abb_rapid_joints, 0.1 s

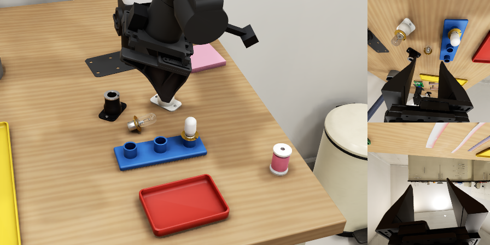R joints 3 -59 150 32 91 -11, 281 -300 128, 84 2 -55, -14 98 -17, 75. L joints 8 0 110 81 72 -106, 291 254 96, -22 -29 -93, 92 -39 -9, 52. Camera 907 -44 572, -69 37 -63, 45 89 3
T_ROB_R: MoveAbsJ [3.3,-58.8,149.6,32.5,91.4,-10.8], vmax, fine, tool0;
T_ROB_R: g_MoveTo 75.0;
T_ROB_L: MoveAbsJ [8.1,-0.4,110.1,80.8,71.7,-105.6], vmax, fine, tool0;
T_ROB_L: g_MoveTo 52.4;

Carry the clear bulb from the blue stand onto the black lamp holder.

T_ROB_L: MoveAbsJ [8.1,-0.5,112.4,78.5,70.4,-105.9], vmax, fine, tool0;
T_ROB_L: g_MoveTo 46.0;
